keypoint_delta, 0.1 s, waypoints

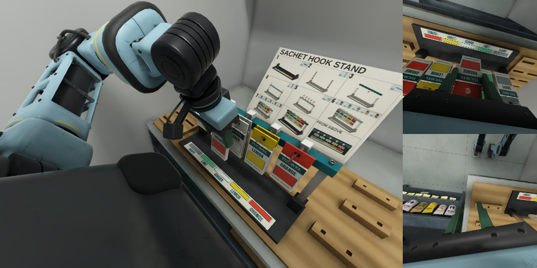R 313 228 -42, 0 100 0, -85 0 52, 32. L 41 252 282, 29 92 24, -63 0 78, 54. Base. Head 51 41. Camera 1297, 0 66 75, 100 0 0

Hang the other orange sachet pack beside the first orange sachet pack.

R501500500500500500500500500 L530500461506500490494500506 B500500500 E500500
